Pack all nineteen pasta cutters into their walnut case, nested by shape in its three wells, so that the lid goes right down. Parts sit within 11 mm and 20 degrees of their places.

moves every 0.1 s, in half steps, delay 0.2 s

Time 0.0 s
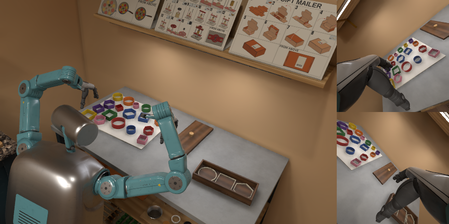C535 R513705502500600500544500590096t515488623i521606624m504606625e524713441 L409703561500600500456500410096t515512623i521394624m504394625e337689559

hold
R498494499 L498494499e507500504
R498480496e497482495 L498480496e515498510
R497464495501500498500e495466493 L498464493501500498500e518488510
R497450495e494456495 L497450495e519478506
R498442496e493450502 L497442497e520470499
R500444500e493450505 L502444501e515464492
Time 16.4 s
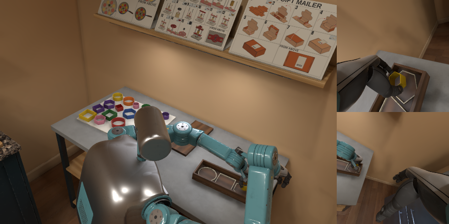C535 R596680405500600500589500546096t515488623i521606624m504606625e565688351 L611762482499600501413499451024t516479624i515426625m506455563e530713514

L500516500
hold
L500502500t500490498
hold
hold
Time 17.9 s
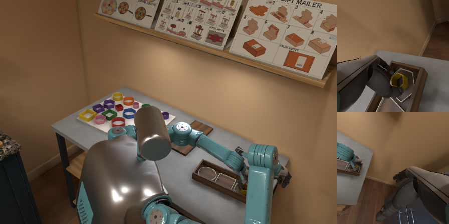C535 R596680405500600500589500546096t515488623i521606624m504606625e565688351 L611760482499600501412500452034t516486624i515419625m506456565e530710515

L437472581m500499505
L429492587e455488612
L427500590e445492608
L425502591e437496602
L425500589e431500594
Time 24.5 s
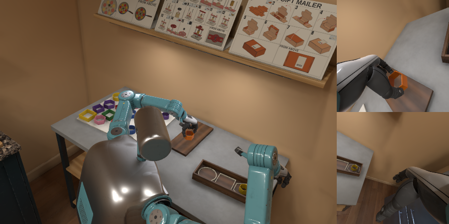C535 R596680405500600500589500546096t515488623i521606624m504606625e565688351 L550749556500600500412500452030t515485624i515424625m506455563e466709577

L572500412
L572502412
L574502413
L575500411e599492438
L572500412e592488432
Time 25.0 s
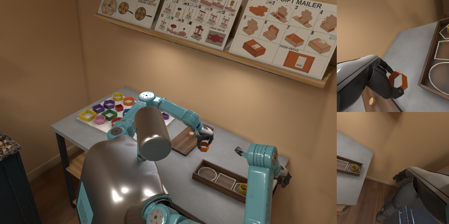C535 R596680405500600500589500546096t515488623i521606624m504606625e565688351 L569749533500600500412500452030t515485624i515424625m506455563e493706567

L572500412e583490427
L572500412
L571502410
L572502412
L574502413
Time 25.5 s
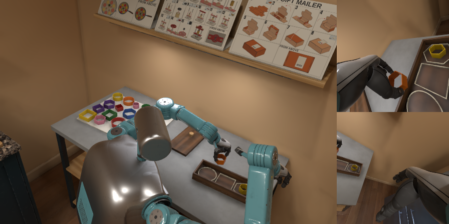C535 R596679405500600500589500546096t515488623i521606624m504606625e565688351 L588749510499600500412500452030t515485624i515424625m506455563e515704547

L572500412e554500393
L568506416e544502392
L560516428e534508397
L545526449e523520422
L525532471e513520455
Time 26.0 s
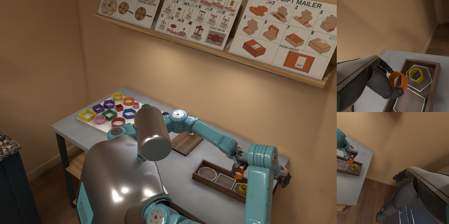C535 R596680405500600500589501546096t515488623i521606624m504606625e565688351 L606750488499600500412499452030t515485624i515424625m506455563e529706520

L512530489e507518483
L504520498
L503512500
L502504501
hold
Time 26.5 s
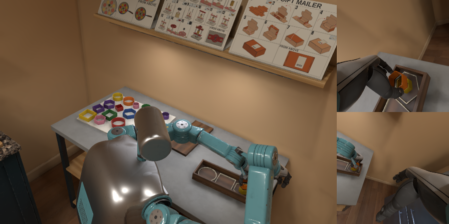C535 R596680405500600500589500546096t515488623i521606624m504606625e565688351 L611757482500600500412500452030t515485624i515424625m506455563e530709514

hold
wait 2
L500504500
L500508500
L500514500
L500516500
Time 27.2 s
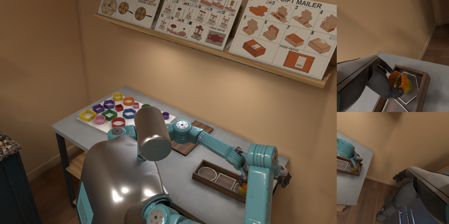C535 R596680405500600500589500546096t515488623i521606624m504606625e565688351 L612758482500600500412500452030t515485624i515424625m506455563e530710514

L500520500
L500524500501498498500
L500526500
L500528500500498500500
L500522500
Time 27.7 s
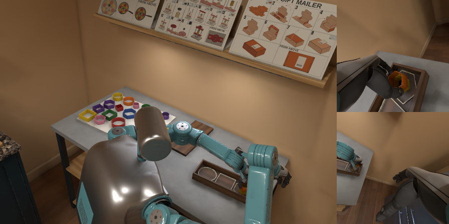C535 R596680405500600500589500546096t515488623i521606624m504606625e565688351 L611763482501600501413501451030t515485624i515424625m506455563e530713514

L500514500
L500506500
hold
hold
Lt501492499i501508499
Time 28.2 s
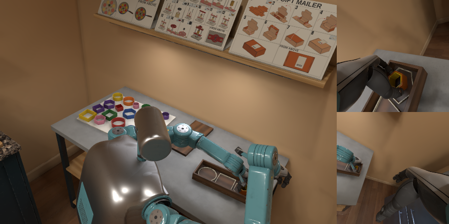C535 R596680405500600500589500546096t515488623i521606624m504606625e565688351 L612767482500600500413501451030t516485624i515424625m506455563e530715514

Lt500497500i500503500
Lt500501500i500499500
L500498500t500501500i500499500
L500488500t500502500i500498500
L500476500t500502500i500498500
L499454502t500506500i500493500m500500502
L493436508t500504500i500494500m500501505
L472438532500498500500t500502500m500500506
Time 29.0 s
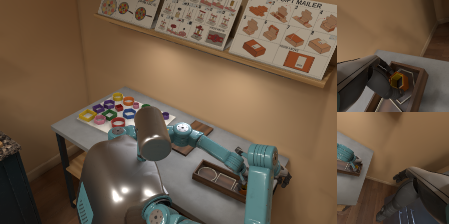C535 R596680405500600500589500546096t515488623i521606624m504606625e565688351 L611762482500600500413501451036t515488624i515420626m506455563e530712514

L450452560500496500500m500500506
L434474581500494500500m500500506
L428490588499492502500m500501505
L425500589500490503500e450492600
L424502590500490503500
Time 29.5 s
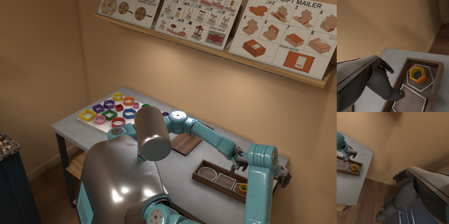C535 R596680405500600500589500546096t515488623i521606624m504606625e565688351 L599751497501600500415501447040t515491624i515416626m506456573e523707535

L424502590500488503500
L424504590499488502500
L424502590499488502500e427498577
L424502590500488503500
L424502590500488503500
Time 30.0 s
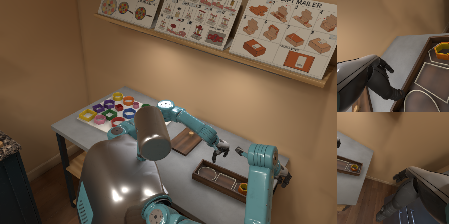C535 R596680405500600500589501546096t515488623i521606624m504606625e565688351 L579751520501600500420501439039t515491624i515416626m506457574e507707558

L425502589500488503500
L425500589500488503500
L425500589502488501500e402500547
L427502590500488500500
L427500590499488502500
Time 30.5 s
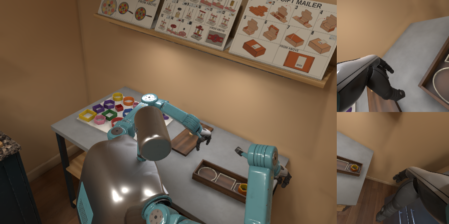C535 R596680405500600500589500546096t515488623i521606624m504606625e565688351 L559752543501600500427501431039t515491624i515416626m506457574e484708572

L425500589499488502500
L425500589502488501500
L425500589502488501500
L427500590502488501500
L426500587500488500500
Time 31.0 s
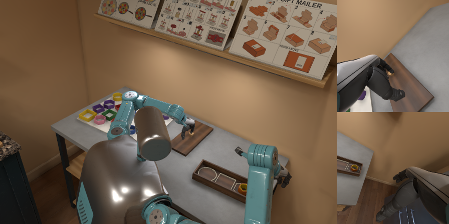C535 R596680405500600500589500546096t515488623i521606624m504606625e565688351 L540752567500600500435500424039t515491624i515416626m506457574e456711578

L426502587500488500500
L425500589500488500500
L425500589499488502500
L425500589499488502500
L427500590502488501500
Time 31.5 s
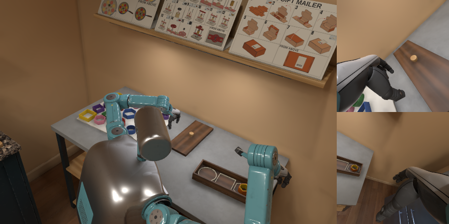C535 R596680405500600500589500546096t515488623i521606624m504606625e565688351 L520752589500600500444500417039t515491624i515416626m506457574e433714575

L427500590503488500500
L425500589500490500500
L425500589500490500500e462510483
L425500589500488500500e469510486
L427500590502488501500e477510490
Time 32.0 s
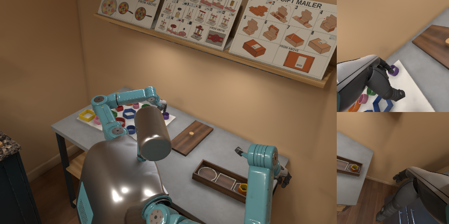C535 R596680405500600500589500546096t515488623i521606624m504606625e565688351 L500752613500600500452500412039t515491624i515416626m506457574e420715569

L426498587502488501500
L424500587500488500500
L425502589501488498500
L427500590503488500500
L428500588502490501500
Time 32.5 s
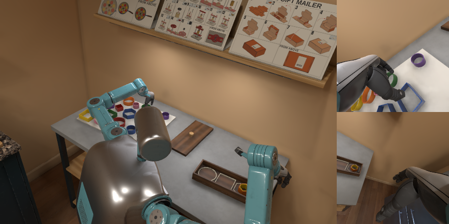C535 R596680405500600500589500546096t515488623i521606624m504606625e565688351 L481752636500600499461499408039t515491624i515416626m506457574e416716567

L429502587502492501500
L430508583502492501500
L445526566
L465542543
L483542522
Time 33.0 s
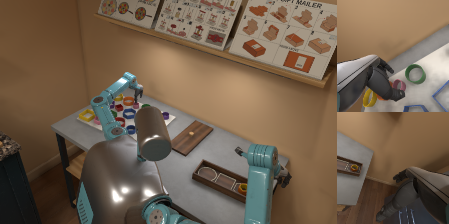C535 R596680405500600500589500546096t515488623i521606624m504606625e565688351 L463754657500600499468499405039t515491624i515416626m506457574e422715571

L496532507
L500518500
L500506500
hold
hold
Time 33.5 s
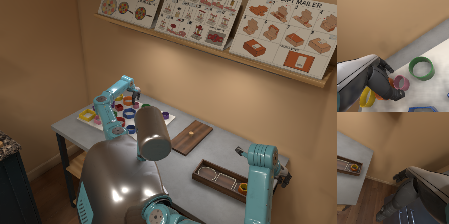C535 R596680405500600500589500546096t515488623i521606624m504606625e565688351 L460761660499600500468500405039t515491624i515416626m506457574e423716571

hold
L500520500t500495500i500505500
L500536500t500489500i500511500
L499536502t500489500i500512500
L500522500t500490500i500512500
L500510500t500492500i500506500
